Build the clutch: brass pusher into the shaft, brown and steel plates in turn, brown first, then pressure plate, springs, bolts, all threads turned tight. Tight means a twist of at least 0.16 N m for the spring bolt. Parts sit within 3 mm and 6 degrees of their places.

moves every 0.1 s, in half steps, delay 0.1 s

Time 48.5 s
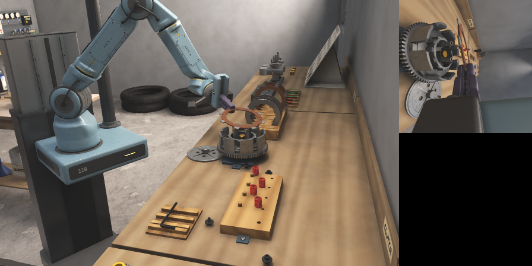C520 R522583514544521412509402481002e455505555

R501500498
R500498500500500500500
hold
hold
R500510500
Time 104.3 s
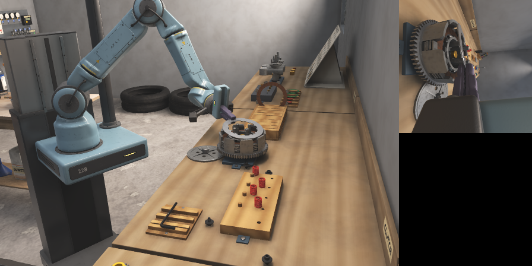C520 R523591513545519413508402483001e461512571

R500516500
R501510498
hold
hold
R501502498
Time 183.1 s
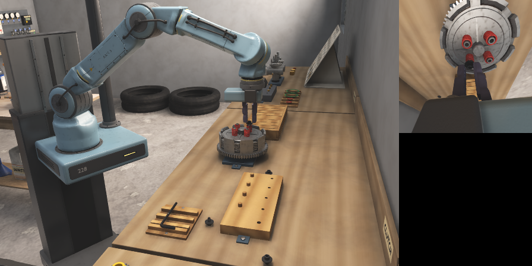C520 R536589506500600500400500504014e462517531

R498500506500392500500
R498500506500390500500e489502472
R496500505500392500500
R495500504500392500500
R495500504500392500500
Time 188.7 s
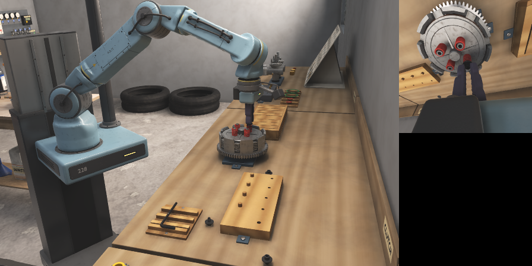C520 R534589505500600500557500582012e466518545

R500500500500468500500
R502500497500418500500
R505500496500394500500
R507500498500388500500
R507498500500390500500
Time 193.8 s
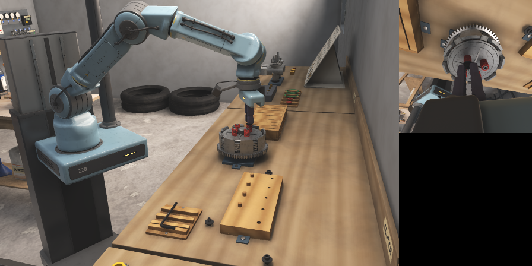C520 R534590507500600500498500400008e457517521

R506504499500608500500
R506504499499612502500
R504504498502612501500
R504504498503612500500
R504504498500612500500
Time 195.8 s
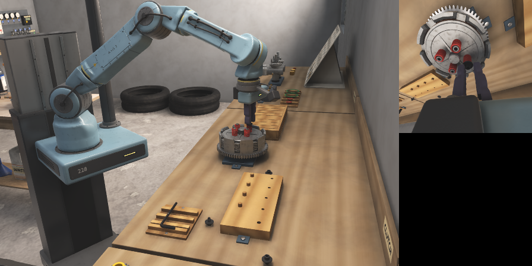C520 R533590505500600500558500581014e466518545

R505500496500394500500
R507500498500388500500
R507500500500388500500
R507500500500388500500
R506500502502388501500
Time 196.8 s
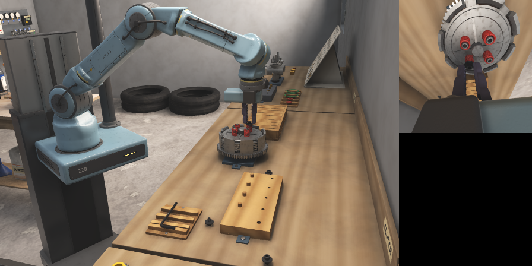C520 R536590506500600500401500511014e461517529

R500500507500394500500
R496500505500394500500
R496500505500394500500
R495500504500394500500
R493500502500394500500
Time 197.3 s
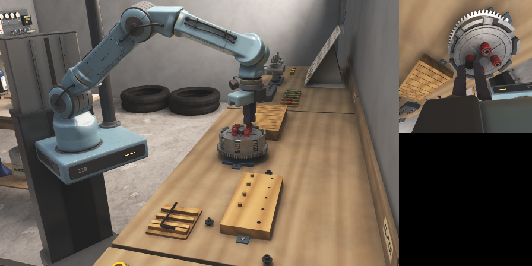C520 R535590508500600500439500421014e459517524

R493500502500392500500
R494500501501394498500
R494500498500394497500
R495500496498396499500
R498500496500412500486e493508475
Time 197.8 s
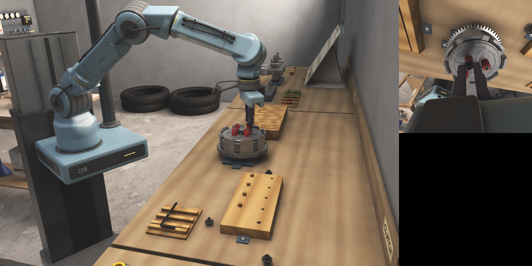C520 R533590508500600500535500407014e456517518

R500502497500450500500
R500502497
hold
hold
hold
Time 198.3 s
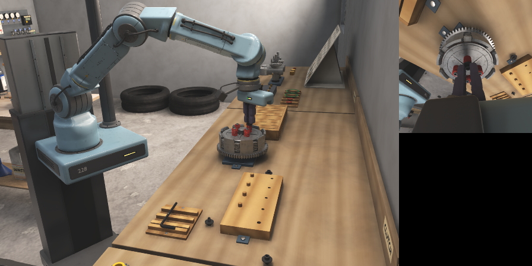C520 R533590507500600500563500422008e455518516

hold
R502502501500544500500
R503502502500586500500
R503502502502602501500
R503502502502604501500
R504502501500604500500
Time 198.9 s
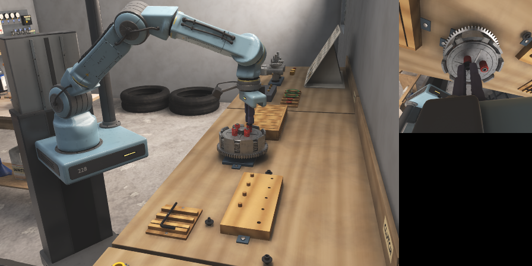C520 R534590507500600500505500400008e457517520

R504502501502606501500
R503502500502608501500
R503502500502606501500
R503502500502608501500e510504517
R503502500502606501500
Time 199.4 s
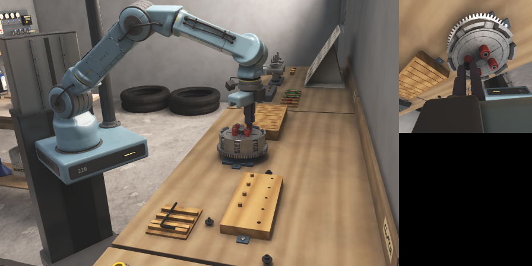C520 R535590507500600500418500443008e460517526

R503502500500606500500
R501502498500608500500
R501502498502610501500
R501504498502612501500
R501504498500612500500
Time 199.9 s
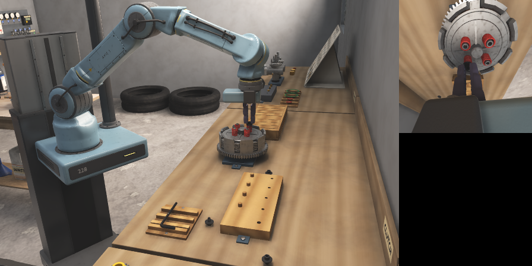C520 R535590506499600500409499542008e462517533

R500504500498610499500
R500504500498612499500
R500504500501612498500e506500522
R500504500501612498500
R500504500498612499500
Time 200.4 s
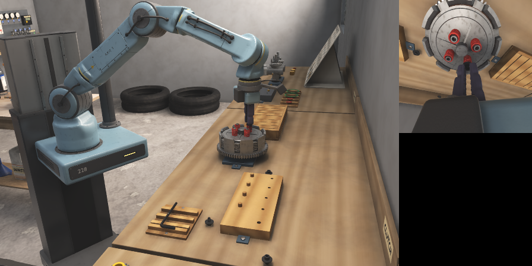C520 R534590505500600500493499600008e464517540

R499504502498612499500
R500502500498590499518
R501502498500546500500
R501502498500490500500
R502502497500436500500
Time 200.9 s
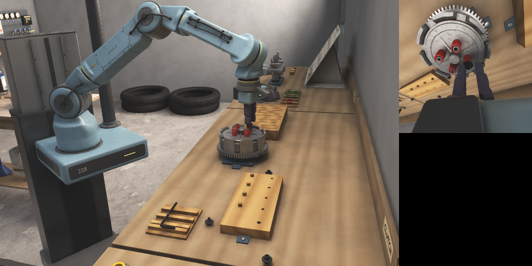C520 R533590505500600500561500580026e466518545

R504502495500402500500
R506502495500392500500
R508500496500390500500
R510498497501390498500
R508500499501390498500
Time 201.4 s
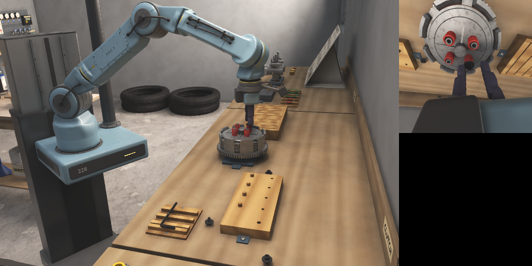C520 R535590505500600500472500596026e464518537

R510500503500392500500
R511500506500390500500
R507500508500390500500e494504471
R503500510500392500500
R502502511500392500500
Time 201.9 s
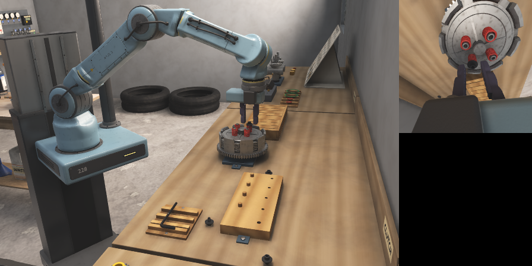C520 R537590506500600500403500524026e462519530

R500504513500392500500
R496506512500390500500
R493504510500390500500
R491504508498390499500
R491504506498392499474
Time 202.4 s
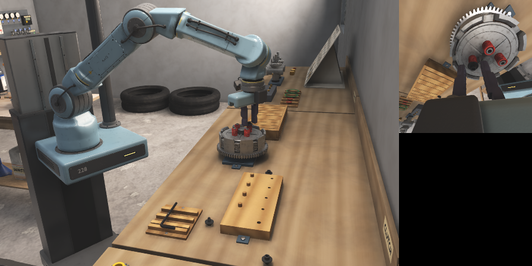C520 R536591509500600500430500428026e460518525

R492504501500420500500
R495502496500464500500
R501502498500520500500
R506502499500572500500
R507502498502602501500
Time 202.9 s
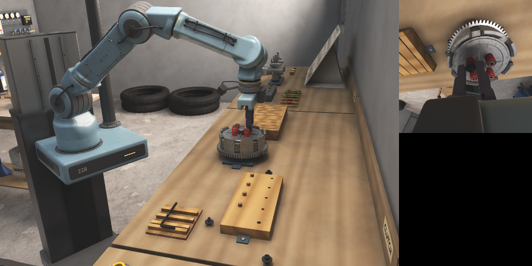C520 R535592508500600500456500410018e459518524

R505502496502610501500
R506502495500614500500e509504514
R504502495500614500500e509504514
R502502494501614498500
R502502494500612500500
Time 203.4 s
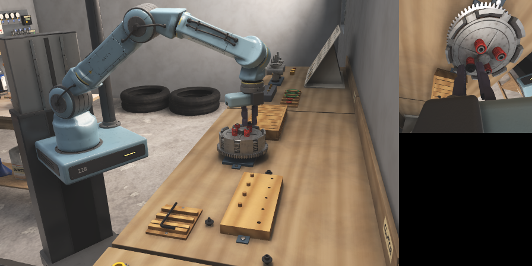C520 R536592506500600500400500493018e462518529

R499502494502606501500
R500502497501590498500
R500502497500580500500
R500502497500578500500
R498502499501576498500
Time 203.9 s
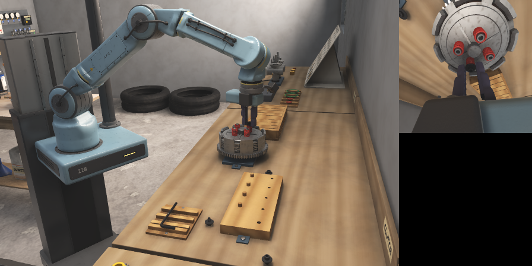C520 R535592505499600500432499574018e464518534

R498502499501574498500
R498502499500576500500
R497502500498576499500
R497502500498576499500
R497502500500576500500
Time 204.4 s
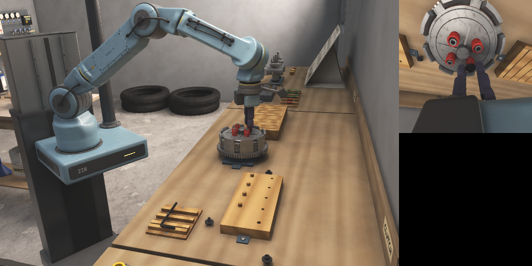C520 R534592504500600500497500600018e465518540

R499502502500560500500
R502502501498528499500
hold
hold
R500502500500520500500
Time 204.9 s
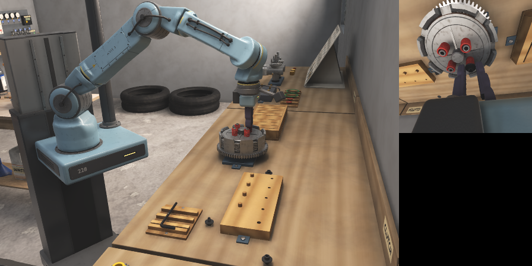C520 R533592504500600500531500595018e466518542

R500502500500536500500
R500502500500526500500
hold
hold
R500502500500502500510
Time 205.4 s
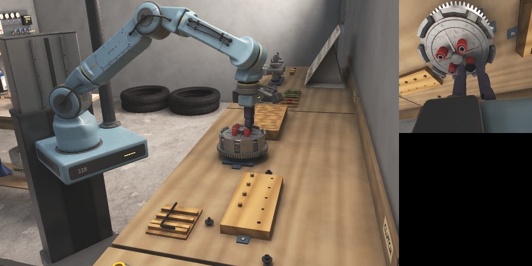C520 R533592504500600500546500589018e466518544

R500502500500502500505
hold
hold
R502498501
R500486500
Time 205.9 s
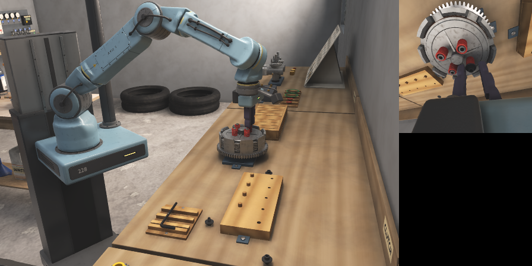C520 R533592504500600500547500588023e466519544

R501470496501492498500
R502460484501460498500
R506462472500426500492
R508474466500408500500
R509486462500402500500
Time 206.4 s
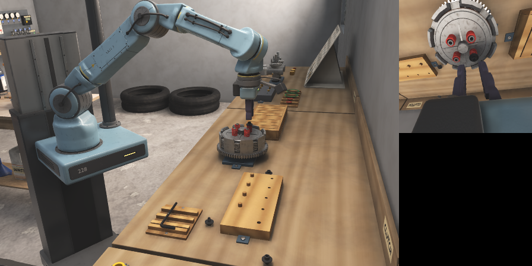C520 R534584500500600500510500600016e464518537

R510494460500404500500
R509498462500406500500
R509502462500406500500
R509504462500406500500
R509506462500406500500
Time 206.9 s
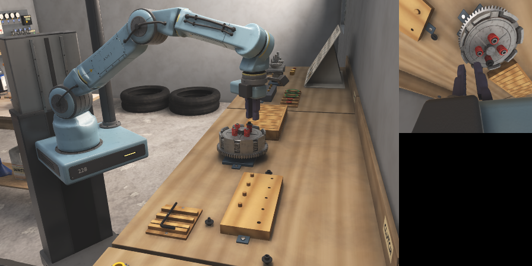C520 R536582490500600500428500569015e464524525

R509506462500406500500
R510508463500408500500
R509514467500408500500
R507522468500406500500
R507528468498406499500
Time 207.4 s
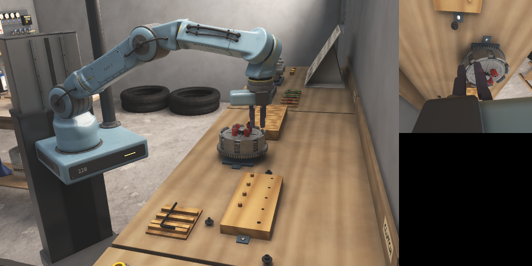C520 R539585480500600501401500487015e466535515

R507538473498406499500
R505548476500402500500
R505558479500402500500
R504564481498400499500
R503554485498416499500
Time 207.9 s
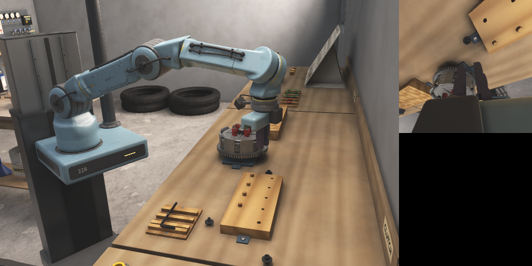C520 R540598473500600500451500413015e468545509

R502538491500444500500
R502518494500472500500
R501506498
hold
hold
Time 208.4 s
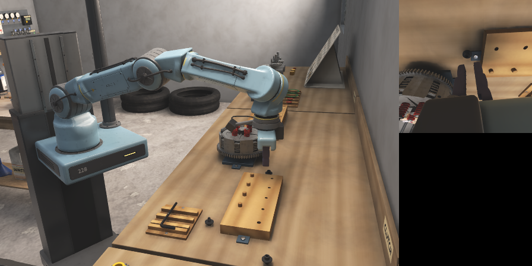C520 R541605471500600500486500401015e468548507

R506514499
R511528498
R510532497
R505526496
R502516497
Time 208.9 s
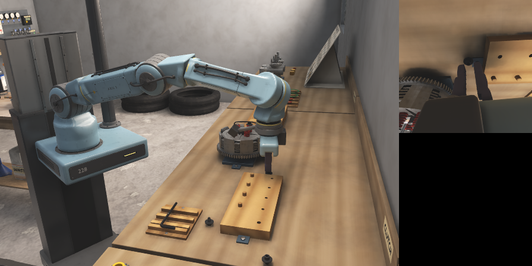C520 R542610470500600500485500401015e470554507

hold
hold
R500504500500500500485
hold
hold
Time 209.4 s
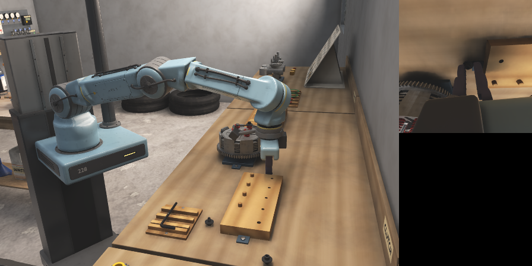C520 R543611470500600500485500401011e470555507

hold
hold
hold
R500488500500498500500
R499472502500492500500
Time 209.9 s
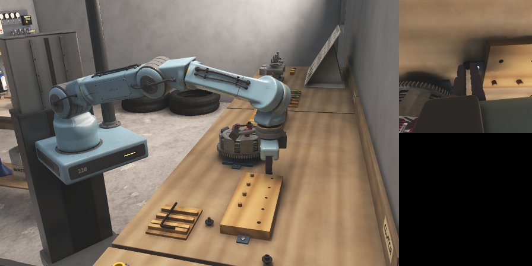C520 R543611470500600500485500401008e470554507

R493454510500464500500
R486444519500430500500
R481440526500406500500e470430497
R480442530500396500500
R479446532500392500500
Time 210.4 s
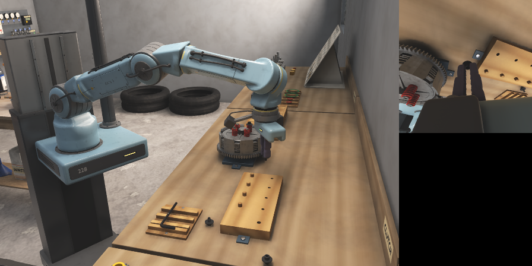C520 R539598475500600500542500409008e464539507

R478450533500392500500
R473458540501390498500
R470466545501390498500
R467470548500390500500
R465476551500392500500
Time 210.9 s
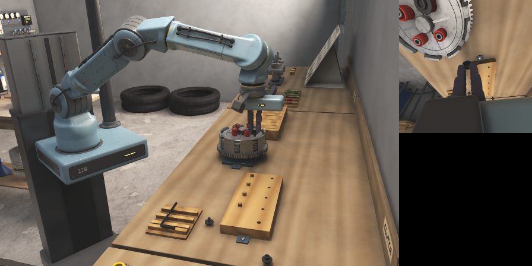C520 R532586486500600500600500491008e453522508

R462490554500398500500
R461504556500406500500e457466491
R470512545500432500500
R480512527502458501500
R492508514502480501500
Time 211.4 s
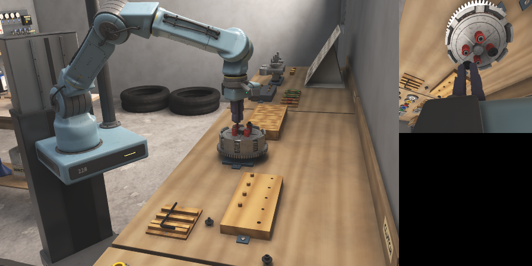C520 R523586499500600499574500567008e444514507

hold
hold
R500500500
R500502500
R498506499
R498510499
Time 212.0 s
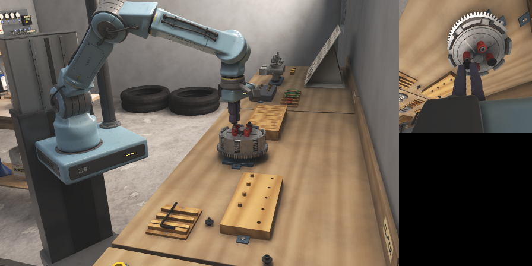C520 R522587500500600500571500571008e444514507

R500510500
R500510500
R500510500
R500508500
R500506500
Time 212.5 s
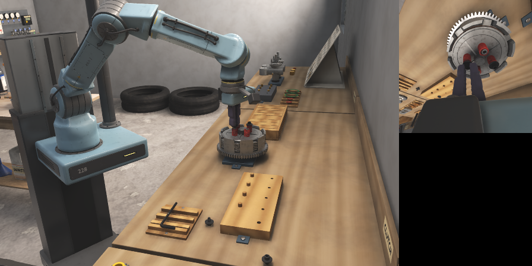C520 R522589500500600500571500571008e445515506

hold
R500500500
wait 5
R499502502500542500500
R498504503500586500500
R498504503500602500500
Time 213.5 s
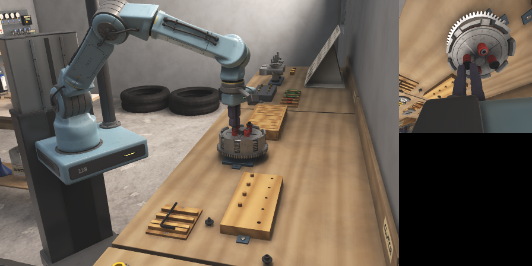C520 R522589500500600500585500553008e445514508

R499504504500602500500
R499504504500602500500
R501504506502604501500
R501504506502606501500
R502504504499608502500
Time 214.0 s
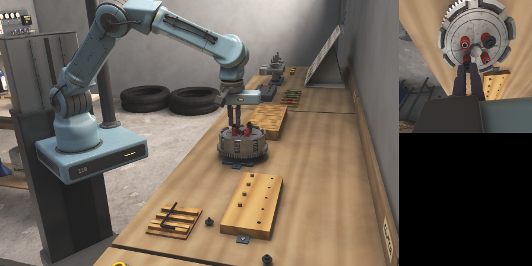C520 R522589501500600500591500458008e447511515

R502506504500608503500
R502506504502606501500
R505506504500608500500
R505506504500606503500
R503506502502606501500
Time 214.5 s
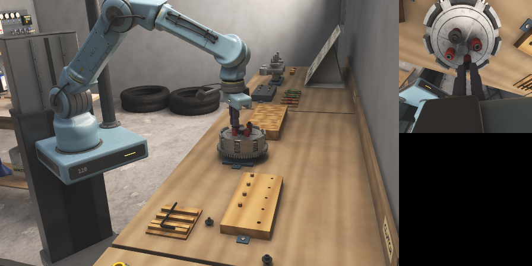C520 R522589502500600499512499401008e450509523

R504506501500608500500
R504506501502612501500
R504506501502612501500
R504506498502612501500
R504506498502612501500
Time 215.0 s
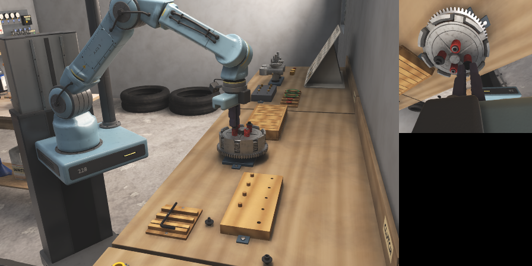C520 R523589501500600500420500439008e454509530

R502506497500614500500
R502506497500612500500
R500506497500612500500
R500506497500612500500e512506521
R500506497500612500500
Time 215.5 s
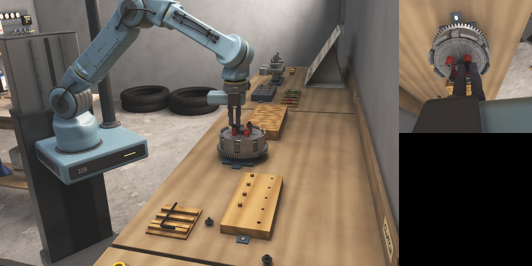C520 R523589500500600500409500541008e457510537

R497506498500614500500
R497506498500614500500
R496506499500616500500
R496506499500618500500
R494506501500618500500
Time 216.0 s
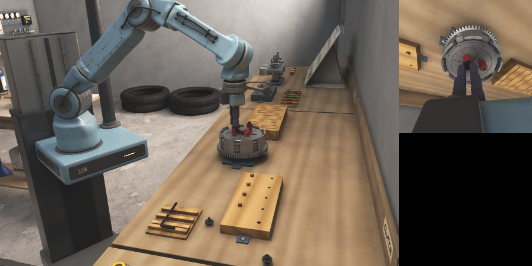C520 R523589500500600500494500600008e461513545

R496506502498618499500
R496506502498608499510
R497506500500564500506
R498504499500508500500
R500504497500448500500
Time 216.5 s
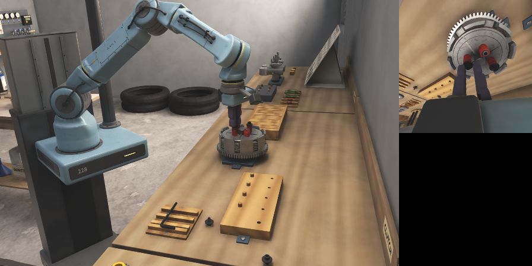C520 R522589500501600500570499571016e464515552

R501504496499402502500
R505504496499384502500
R508502499502382501500
R507500500502382501500
R506500499500382500500
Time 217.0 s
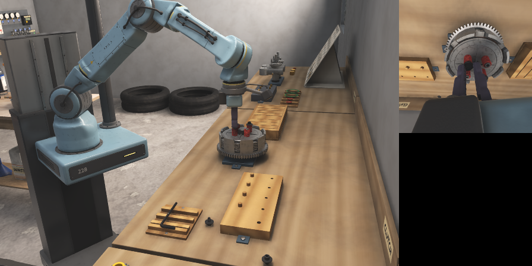C520 R523590499500600500483500599014e461512543

R505500504500382500500
R505500504500382500500
R505500506500384500500
R502500507502388501500
R501500506502390501500
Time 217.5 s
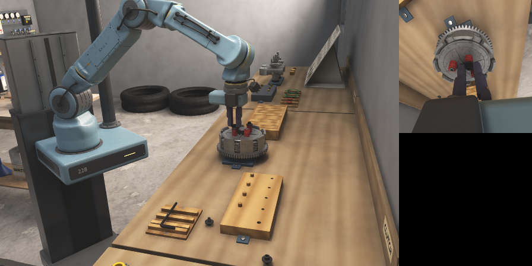C520 R524590500500600500404500528014e457511534

R501500506500390500500
R498500506500388500500
R495498506500390500500
R496500505500388500500
R496500505500386500500
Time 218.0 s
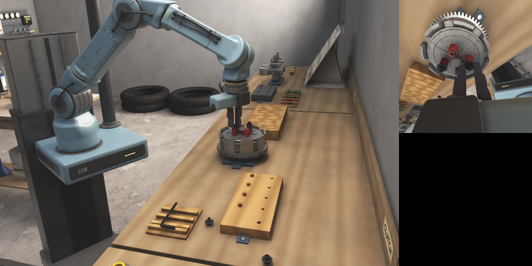C520 R524590502500600500428500431014e453510527

R493502502500386500500
R492500501501388498500
R494500501501392498500
R496500499498392499500
R494500498498394499500
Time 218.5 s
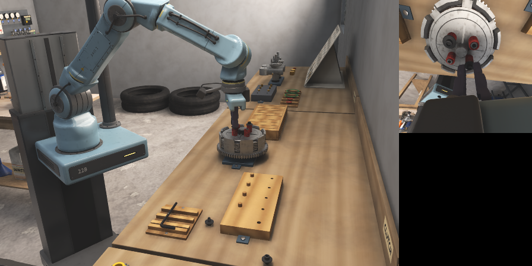C520 R522590502500600500526500404014e449510520

R495500496500394500500
R496500495500394500500
R496500495501394498500
R496498495500394500500
R499500494500396500500
